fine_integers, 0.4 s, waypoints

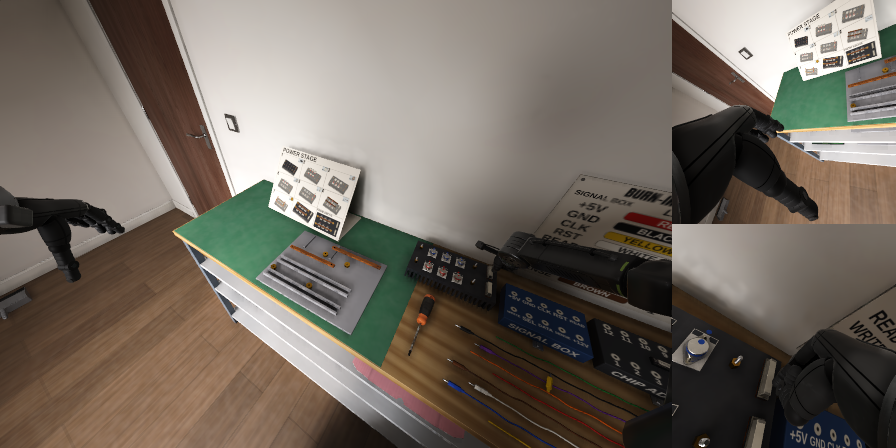R 517 -573 86, 0 0 -100, 60 -80 0, 0, tips 18 37 67, 14 40 105, 5 37 63, -9 33 56, -19 32 50. L 426 331 404, 0 0 -100, -100 0 0, 81, tips 13 10 103, 18 -89 104, 3 -90 105, -11 -90 102, -24 -88 86. Base. Camera 138 -11 664, 75 -10 -65, -13 -99 0
51656,-57286,8588,-29747,-9972,39,0,1765,3674,6747,1440,4030,10465,524,3673,6262,-875,3346,5573,-1894,3215,5030,42571,33100,40441,22203,-22201,-28,8060,1264,1035,10330,1773,-8903,10426,333,-8952,10525,-1054,-9012,10209,-2366,-8787,8575,0,0,0

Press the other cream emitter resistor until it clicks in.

52511,-57937,8588,-29804,-9981,-9,0,1764,3684,6720,1413,4016,10467,495,3693,6239,-846,3354,5625,-1855,3201,5012,42487,33075,40419,22204,-22204,-30,8060,1264,1035,10330,1773,-8903,10426,333,-8952,10525,-1053,-9012,10209,-2365,-8787,8575,-1,-2,-2
